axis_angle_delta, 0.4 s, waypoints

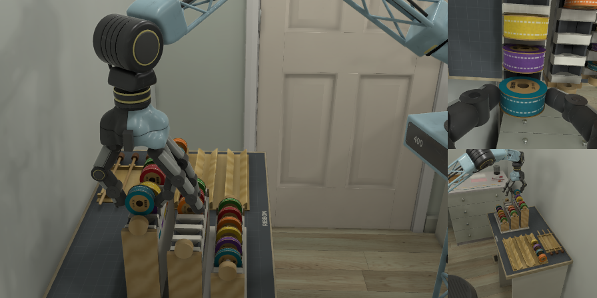R 810 82 221, 0 0 -100, -97 25 0, 46, tips 0 -36 176, 30 95 176, 0 34 178, -30 106 171. Base. Camera 854 929 727, -20 -87 -44, -97 23 0

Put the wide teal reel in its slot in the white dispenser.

position: 0.0 0.1 -1.2; rotation: -0.99 -0.02 0.15 0.4; gripper: 3.1; thumb: 0.0 0.8 -0.2; index: 0.0 0.0 0.0; middle: 0.0 -1.3 -0.3; ring: 0.0 -0.4 0.2
base: 0.0 0.0 0.0
